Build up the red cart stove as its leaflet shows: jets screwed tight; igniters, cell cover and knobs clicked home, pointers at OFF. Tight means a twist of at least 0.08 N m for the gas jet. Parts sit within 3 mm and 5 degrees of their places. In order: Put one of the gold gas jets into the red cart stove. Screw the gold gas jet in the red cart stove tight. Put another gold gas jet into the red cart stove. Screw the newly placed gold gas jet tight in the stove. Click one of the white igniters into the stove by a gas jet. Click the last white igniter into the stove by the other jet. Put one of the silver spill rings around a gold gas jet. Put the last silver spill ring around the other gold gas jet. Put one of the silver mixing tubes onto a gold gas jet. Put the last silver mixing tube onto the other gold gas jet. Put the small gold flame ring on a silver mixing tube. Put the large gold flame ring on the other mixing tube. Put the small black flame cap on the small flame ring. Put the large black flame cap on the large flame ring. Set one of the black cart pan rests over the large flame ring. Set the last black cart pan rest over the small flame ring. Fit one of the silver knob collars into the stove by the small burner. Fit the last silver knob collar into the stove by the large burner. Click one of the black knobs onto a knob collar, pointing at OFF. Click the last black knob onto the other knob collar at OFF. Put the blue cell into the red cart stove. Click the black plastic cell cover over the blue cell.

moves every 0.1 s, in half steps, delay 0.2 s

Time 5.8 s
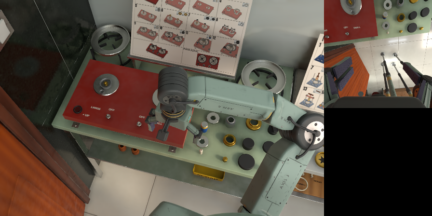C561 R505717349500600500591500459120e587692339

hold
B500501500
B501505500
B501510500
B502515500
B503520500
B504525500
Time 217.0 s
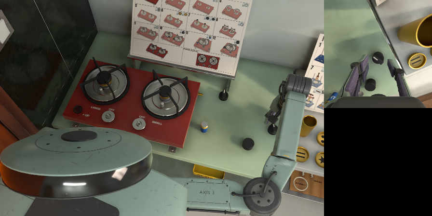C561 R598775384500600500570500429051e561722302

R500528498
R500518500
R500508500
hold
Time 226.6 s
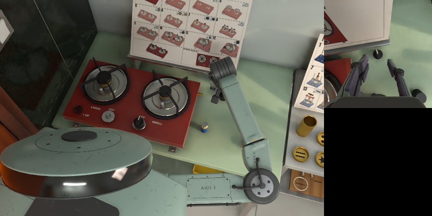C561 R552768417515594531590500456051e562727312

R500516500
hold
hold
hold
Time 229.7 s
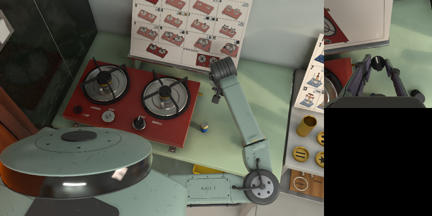C561 R552763417514594531591500458036e562725312

R411460482498504500500
R397480481
R394490479500502502500
R394496479500502502500
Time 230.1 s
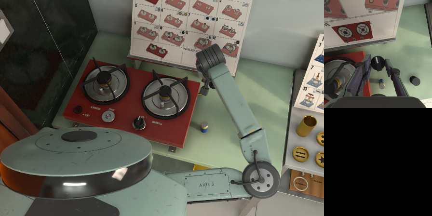C561 R536747413516594531590499456036e561713315

R394500479500502502500
R394500479500502500500e491476547
R392502479498502502500e487470555
R392502479498504502500e480462561
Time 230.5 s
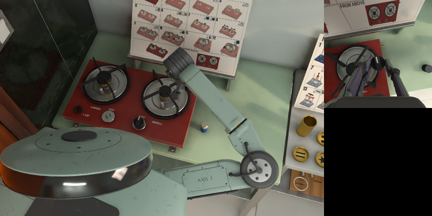C561 R513746408516594531589500454036e559707322

R392502479
R394502479500502502500
R394500479500502502500e465470584
R394500479e458482599
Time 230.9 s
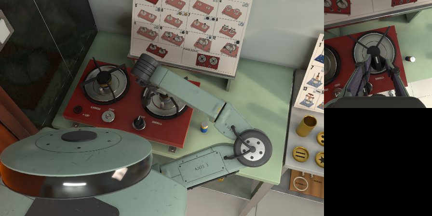C561 R493746404517594530588500452036e555700333

R392502479498502500500e446476604
R394506479500504500500e437486608
R394510479e427488607
R399520480500502502500e421502605
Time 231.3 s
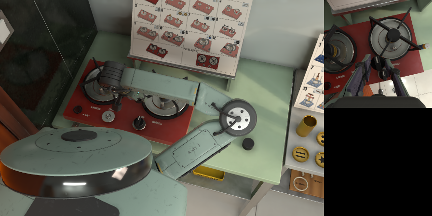C561 R467747398518594530587499451036e541693359

R405528482498502502500e418500591
R425540485e430500567
R449546489e451516551
R476540494500500502500e476536540
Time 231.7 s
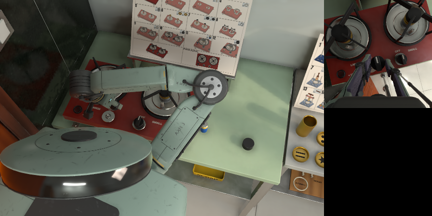C561 R448751394518594529586499449036e527692375

R492528499e494534524
R500514500e501520510
hold
hold
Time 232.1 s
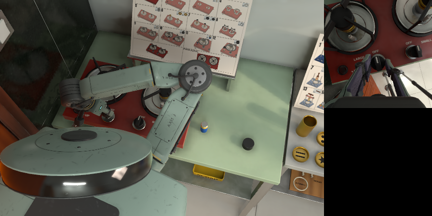C561 R441759393518594529586500449036e520697383

hold
hold
R500510502
R500520502
R500524500
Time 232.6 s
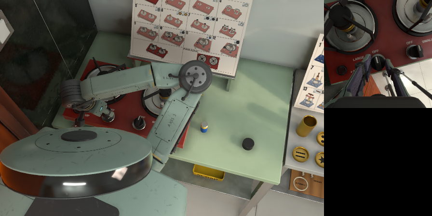C561 R441760393517594529586500449036e520698384

R500522500
R500520500
R500520500
R500520500
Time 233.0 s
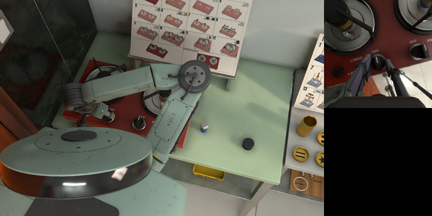C561 R441765393518594529586500449036e520700385

R500524500
R500524502
hold
hold
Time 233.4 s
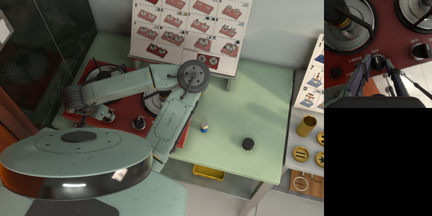C561 R441766393518594530586500449037e520700385

hold
R500506502
R500496500
R500494500
hold
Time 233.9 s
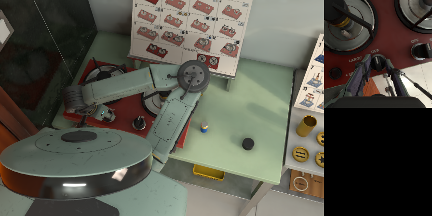C561 R441766393518594530586500449036e520700385

hold
R500496500
R500498500500500500510
R500500502
R500500500
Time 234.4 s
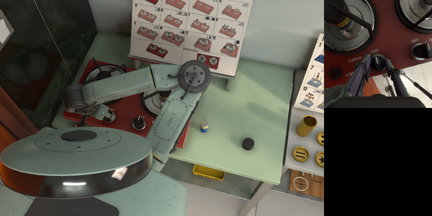C561 R441766393517594529586500449036e520701385

hold
hold
hold
R500488500
R502470500
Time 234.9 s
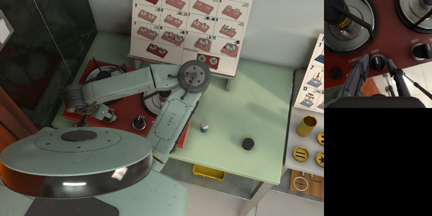C561 R441766393517594529586500449047e520700385

R510446499500504500500
R524430498498510500492
R554434497496522502500
R580454493494532504500
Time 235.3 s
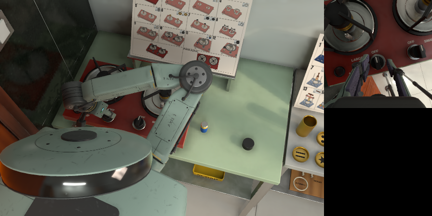C561 R442760393518594529585500448047e521698383

R592474492492536505500
R596486492492538505500
R596492492494538504500e568510411
R596496492494538506500e561496396
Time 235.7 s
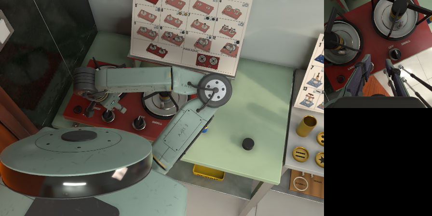C561 R459748391520596520571500429039e539699367

R594498492496538506500
R592498492496538506500
R592500492496538506500e534498398
R592500492496538506500e523490396
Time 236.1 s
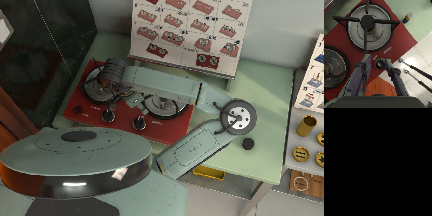C561 R478748390519597512551501414039e549700350

R592500492496538504500
R594502492498536506500e517518419
R590502492498536506500e506494411
R590504492500538506500e499490418
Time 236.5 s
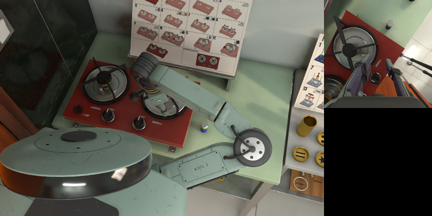C561 R498747389517599504524500403039e556702329

R594510492500538506500e502508430
R590522494501536508500
R584542493500534506500
R570562494502528504500
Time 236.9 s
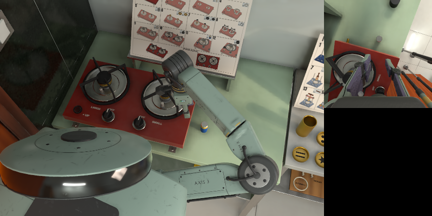C561 R518749387511599500496500400039e558703311

R540572497502516502500
R512570501
R498554500
R496534500
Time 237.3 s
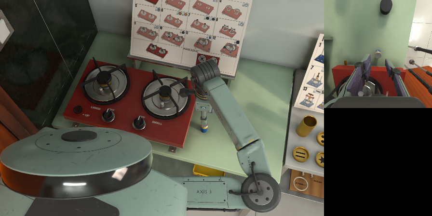C561 R533761386506600498476500403039e559711303

R498514500
R498504500
R500500500
hold
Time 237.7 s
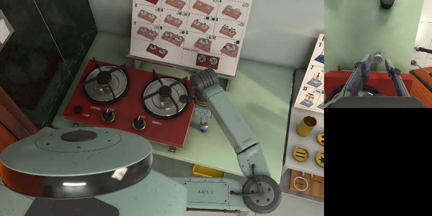C561 R532769386507600498476500403039e560715303

hold
R500514500
R500526500
R500528500
R498520500
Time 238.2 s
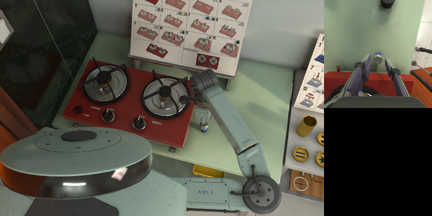C561 R532771386507600499476500403039e560715303

R500510500
R500504500
hold
R500500500500500500462
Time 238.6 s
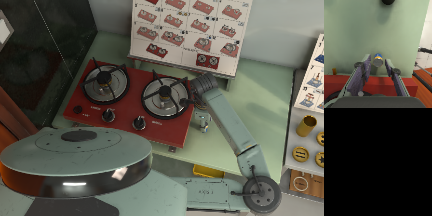C561 R532775386507600499476500403039e561718303

hold
hold
hold
hold
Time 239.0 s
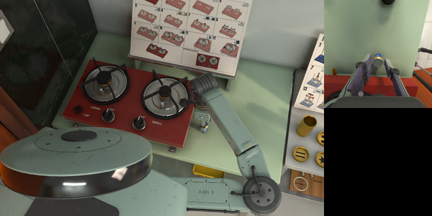C561 R532775386507600499476500403028e561718303

hold
hold
hold
R500486500
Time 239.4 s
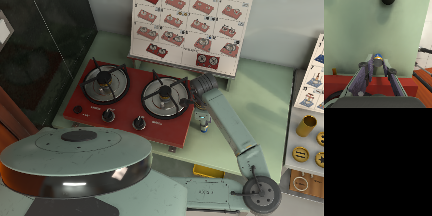C561 R532775386507600499476500403025e561718303

R500470500
R500444500
R500418500
R500400500
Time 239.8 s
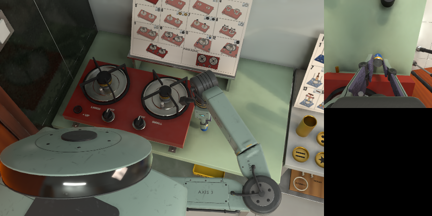C561 R532768386507600499476501403024e560714303

R496396500
R478400503
R456414507498500500500
R427446513
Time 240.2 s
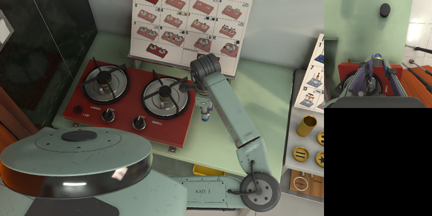C561 R531748386507600499476501403024e558706303

R403474516
R391494517
R393504515500502502500
R391510515e491492581
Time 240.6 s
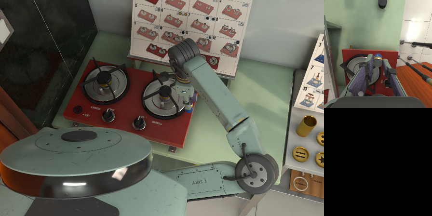C561 R514738389508600498476500403024e555696312

R391512515e492502593
R389514517e487510607
R391514517500502502500e473502608
R393516515e467508608
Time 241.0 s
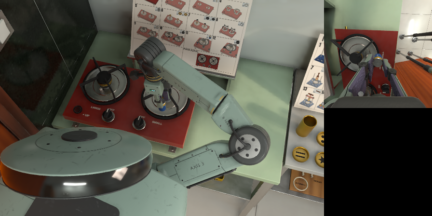C561 R490740392507600498475500403024e552692329

R391514515e457504609
R389514517e447512614
R391514517e437510606
R393514517500502502500e431520605
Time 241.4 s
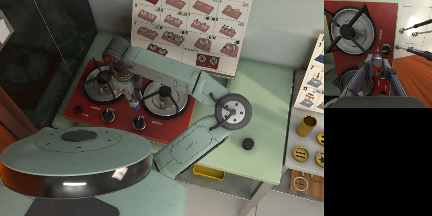C561 R466743395507600498474500403024e544693353

R391514517e422512595
R393514517e415494576
R391514517e411504574
R393516515502502500500e409522574
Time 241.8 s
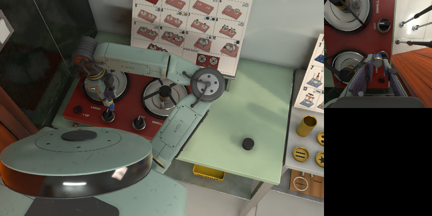C561 R443746398507600497474499404024e528695375

R397520517e404520564
R411520514
R429520511
R454518509
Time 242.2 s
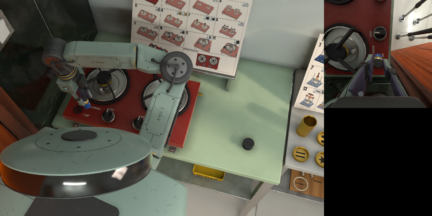C561 R420750401508600497473500404024e507697391

R476518506
R492510503
hold
hold
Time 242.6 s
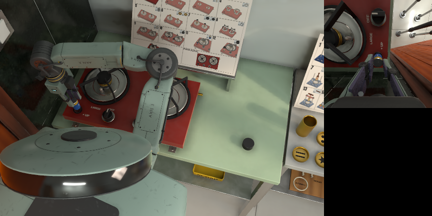C561 R411754402507600498473500404024e497698395

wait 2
R500512502
R498522502
R498524500
R498522500500500502500
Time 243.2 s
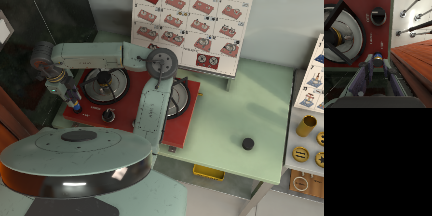C561 R411755402507600498473500404024e496699395

R500520500
R500518500
R500518500
R500520500
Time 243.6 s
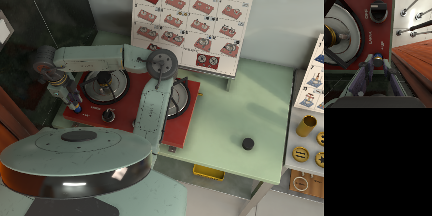C561 R411760403506600498473500404024e497701396

R500520500
R500520500
R500518500
R500514500
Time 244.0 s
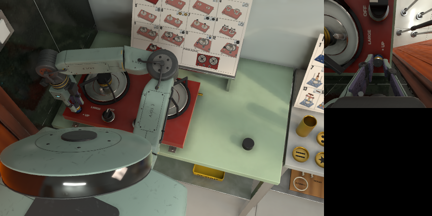C561 R411764403506600498473500404024e497703397

R500508500
hold
R500502500
hold
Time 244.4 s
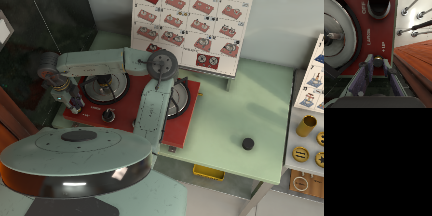C561 R411767403506600498473500404024e497704397

hold
hold
R500500500500500500510
R500500500500500500509
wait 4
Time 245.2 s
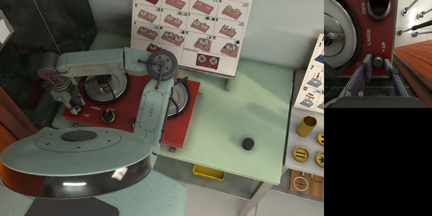C561 R411767403506600498473500404033e497704397

R500488500
R502472500500500500521
R516452497
R536440494
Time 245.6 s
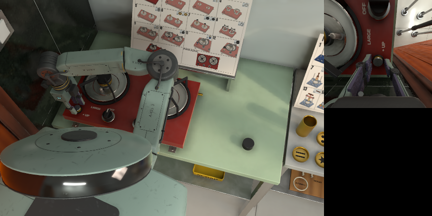C561 R411764403506600498473500404034e497703397

R563444486
R587462480500500500500
R601474480
R603484477
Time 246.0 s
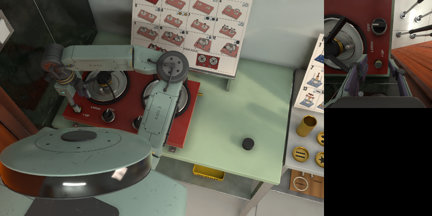C561 R421754400506600499473500404055e504699393

R605492477500498500500
R605496477
R605498477498500500500e588534430
R605498477498500500500
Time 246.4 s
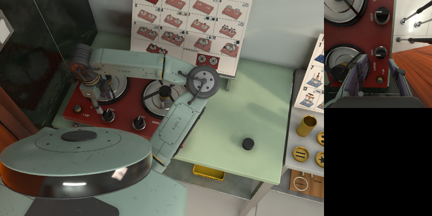C561 R443751396505600499474501404055e526700380

R605498477e576518407
R605498477e571500389
R605498477500500500500e560494378
R603498477e550500379
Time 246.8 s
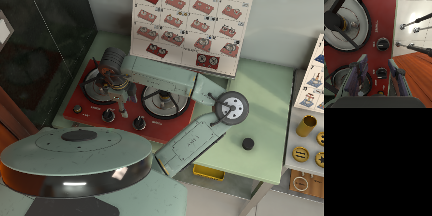C561 R466750391504600499474500404055e544706363

R603498477498498500500e538498377
R605496477e526494376
R605496477500500500500e514488373
R605496477e507498385
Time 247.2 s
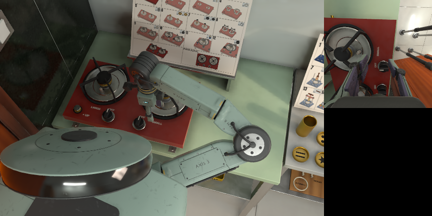C561 R489750387503600499475500403055e556706336

R605498477500500500500e497496392
R605498479e494502406
R603496477500500500500e489500417
R601496478e485496425
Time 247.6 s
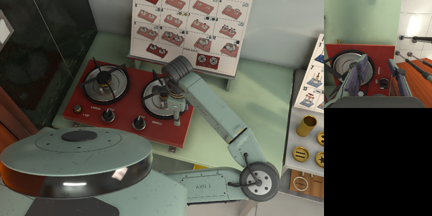C561 R512749382502600499475500403055e558705310

R603498477e486500437
R605498479500498500500e480488443
R605498479e483492453
R605500477e490506467
